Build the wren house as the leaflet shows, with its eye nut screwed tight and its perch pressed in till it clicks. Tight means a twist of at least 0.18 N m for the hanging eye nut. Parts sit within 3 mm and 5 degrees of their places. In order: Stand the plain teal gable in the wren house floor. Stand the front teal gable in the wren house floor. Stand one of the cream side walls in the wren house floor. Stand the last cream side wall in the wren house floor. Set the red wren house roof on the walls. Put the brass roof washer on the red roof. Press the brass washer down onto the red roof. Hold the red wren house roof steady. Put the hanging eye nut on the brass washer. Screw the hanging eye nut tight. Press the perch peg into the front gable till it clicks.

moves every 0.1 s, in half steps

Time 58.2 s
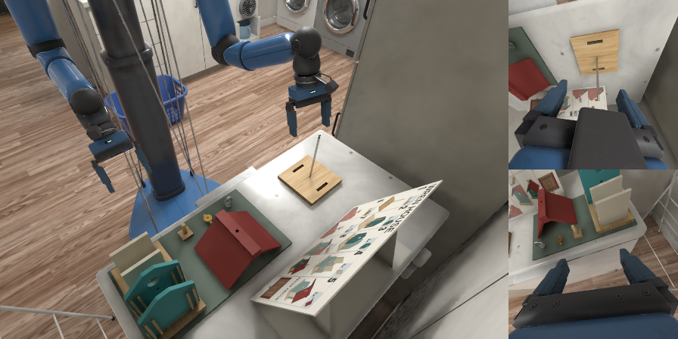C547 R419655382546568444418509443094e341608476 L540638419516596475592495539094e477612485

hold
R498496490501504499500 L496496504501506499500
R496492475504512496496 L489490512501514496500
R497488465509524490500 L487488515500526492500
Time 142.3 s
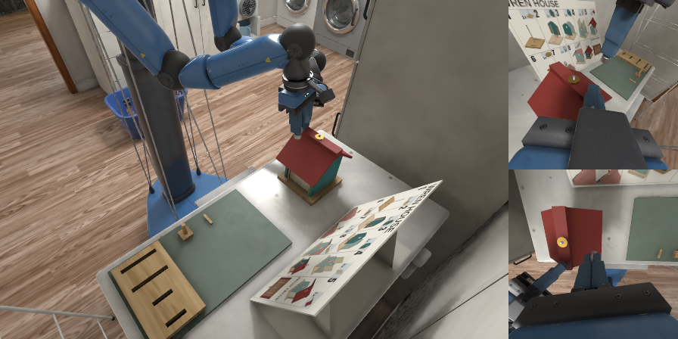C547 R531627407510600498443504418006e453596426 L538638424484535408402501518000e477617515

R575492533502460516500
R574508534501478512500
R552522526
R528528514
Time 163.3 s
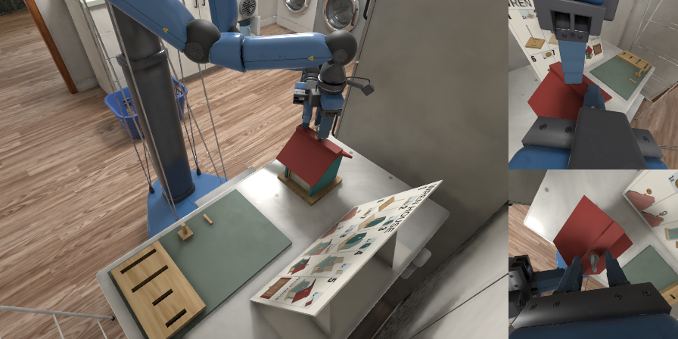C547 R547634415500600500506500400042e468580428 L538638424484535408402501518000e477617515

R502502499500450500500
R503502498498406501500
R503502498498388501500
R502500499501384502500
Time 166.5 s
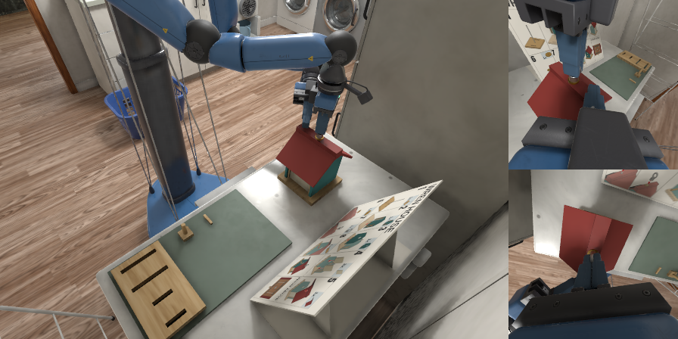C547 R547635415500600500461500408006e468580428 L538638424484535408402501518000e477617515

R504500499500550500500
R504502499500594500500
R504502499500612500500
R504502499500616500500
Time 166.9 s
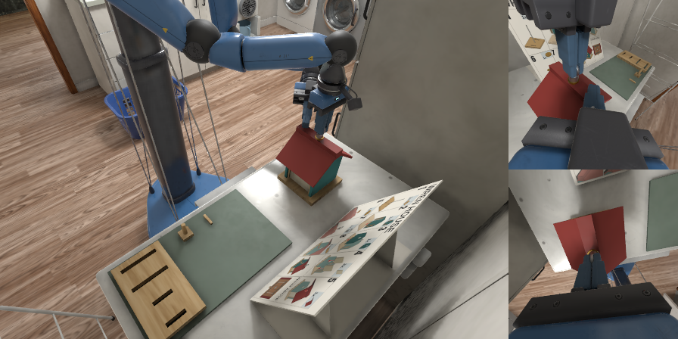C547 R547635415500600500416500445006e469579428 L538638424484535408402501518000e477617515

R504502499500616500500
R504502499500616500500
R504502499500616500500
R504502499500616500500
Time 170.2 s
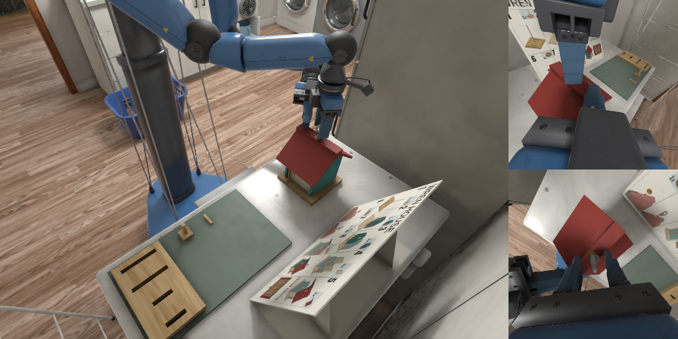C547 R547635415500600500506500400042e469580428 L538638424484535408402501518000e477617515

hold
R503502498500492500500
R503502498500450500500
R502500499498406501500
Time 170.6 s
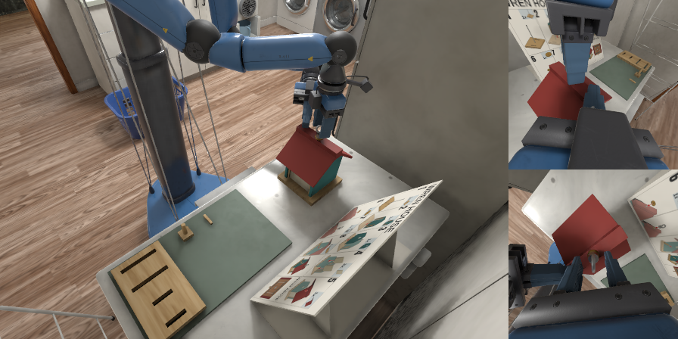C547 R547635415500600500532500405042e468580428 L538638424484535408402501518000e477617515

R502500499498388501500
R502502499501384502500
R503502498501382502500
R503502498500382500500
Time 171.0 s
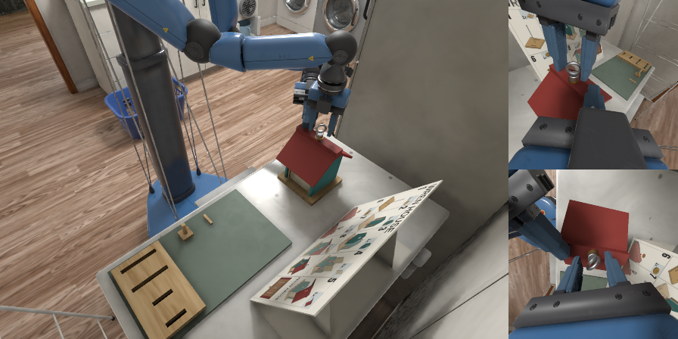C547 R547635415500600500594500466042e469579428 L538638424484535408402501518000e477617515

R503502498500384500500
R502502499501384502500
R503500500501384502500
R504502499500386500500
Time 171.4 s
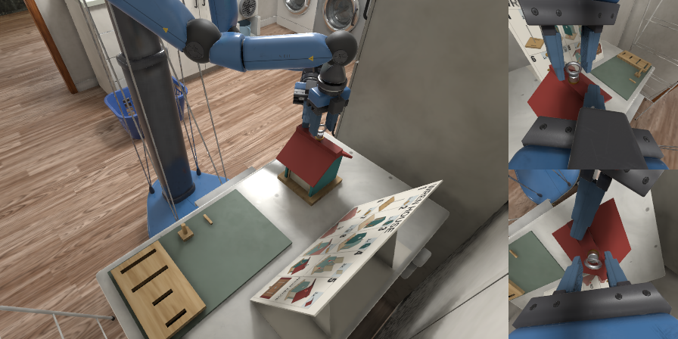C547 R547635415500600500585500552042e469579428 L538638424484535408402501518000e477617515

R503502498500384500500
R502502499500384500500
R502502499500384500500
R502502499500392500460
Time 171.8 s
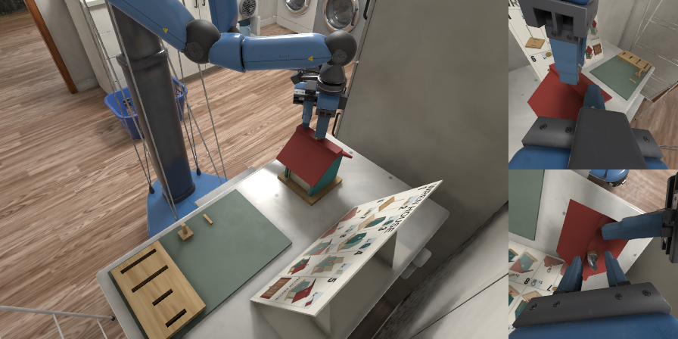C547 R547635415500600500513500599042e468580428 L538638424484535408402501518000e477617515

R503500498500434500460
R503502498500478500460
R503502498498496501464
hold
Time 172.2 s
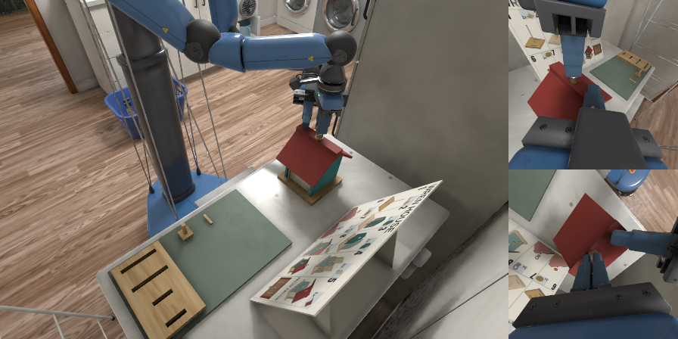C547 R547635415500600499493501600006e468580428 L538638424484535408402501518000e477617515

R503500500501502502500
R502500499501508502500
R502502499500544500500
R502502499500584500500
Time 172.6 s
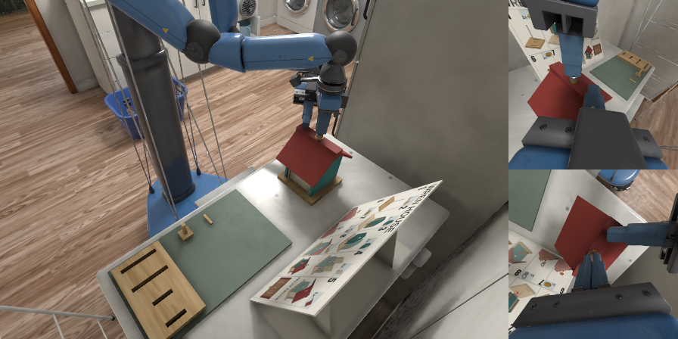C547 R547635415500600500518500598006e468580428 L538638424484535408402501518000e477617515

R503502500500600500500
R503502500500600500500
R503502500500602500500
R503502500500604500500
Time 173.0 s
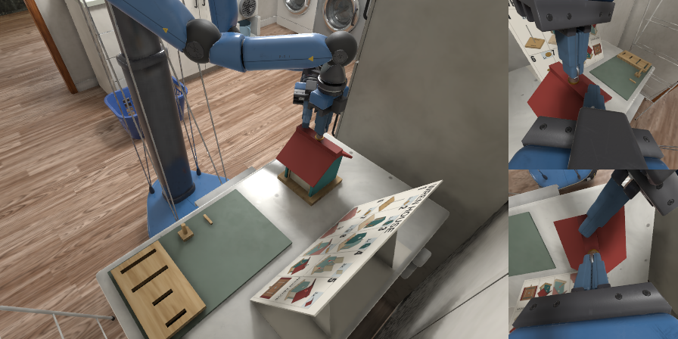C547 R547635415500600500582500557006e469579428 L538638424484535408402501518000e477617515

R503502500500604500500
R503502500500602500500
R503502500500602500500
R503502500500602500500
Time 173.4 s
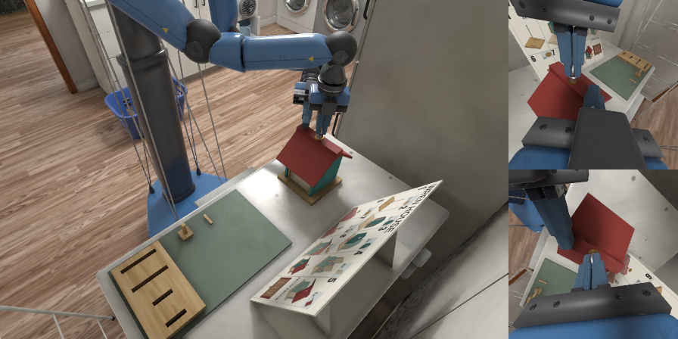C547 R547635415500600500598500483006e469579428 L538638424484536408402501518000e477617515

R504502499500604500500
R504502499500604500500
R504502499500604500500
R504502499500604500500
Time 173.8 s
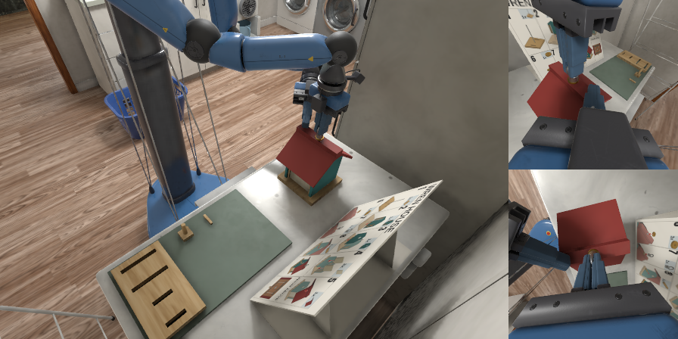C547 R547635415500600500557500418006e469579428 L538638424484536408402501518000e477617515

R504502499500604500500
R504502499500596500500
R504502499500560500500
hold
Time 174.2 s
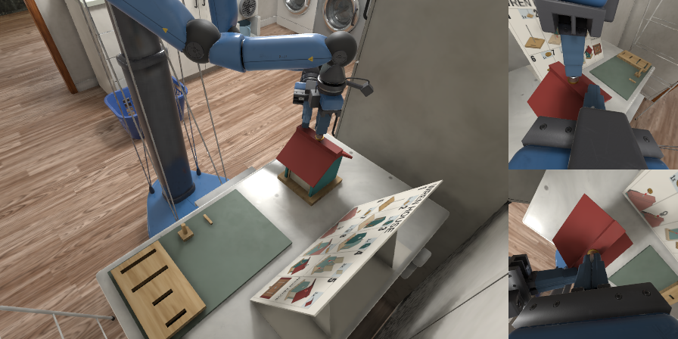C547 R547635415500600500506500400006e469579428 L538638424484536408402501518000e477617515

hold
hold
R504502499500504500536
hold
hold
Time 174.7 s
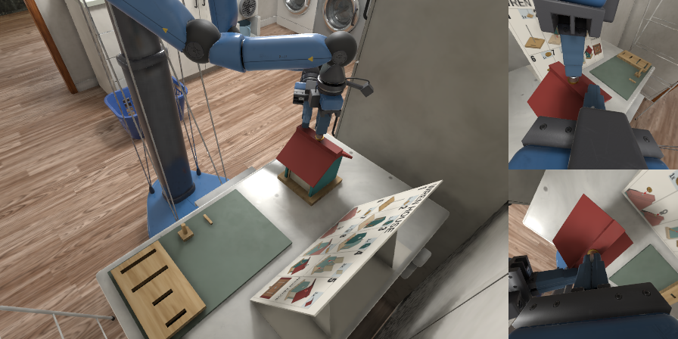C547 R547635415500600500505500400011e469579428 L538638424484536408402501518000e477617515

hold
R503502498500500500500
hold
R502490499
